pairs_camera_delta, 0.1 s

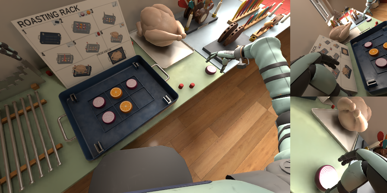R 378 -168 621, -3 46 89, -59 -72 36, 80, tips 12 -7 104, 18 86 105, 3 86 105. L -405 -82 322, 17 47 86, -55 77 -32, 80, tips 13 7 104, 18 -86 105, 3 -85 105. Base. Head -6 50. Camera 513, 2 -46 -89

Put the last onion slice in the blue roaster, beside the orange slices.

R: position x=+0 y=+4 z=+7 grip=-9 thumb thumb_x=+0 thumb_y=+7 thumb_z=+0 index index_x=+0 index_y=-7 index_z=+0 middle middle_x=+0 middle_y=-6 middle_z=+0 | L: position x=+0 y=+0 z=+0 grip=-1 thumb thumb_x=+0 thumb_y=+0 thumb_z=+1 index index_x=+0 index_y=+0 index_z=+0 middle middle_x=+0 middle_y=+0 middle_z=+0 | base forward=+0 left=+0 turn_left=+0.0
